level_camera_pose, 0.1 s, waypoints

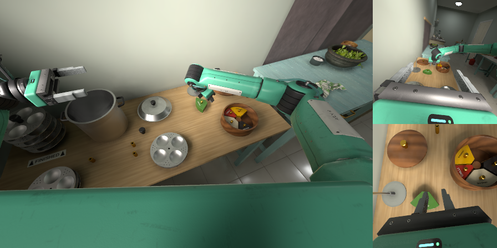R 127 534 541, 44 86 26, 53 -2 -85, 34. L -328 275 353, 91 7 40, 40 1 -92, 110. Camera 638, 0 82 57, 100 0 0
R532633385544586526553498415034 L418569338591507540540501408110

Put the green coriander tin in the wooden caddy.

R519638391541588522549499413034
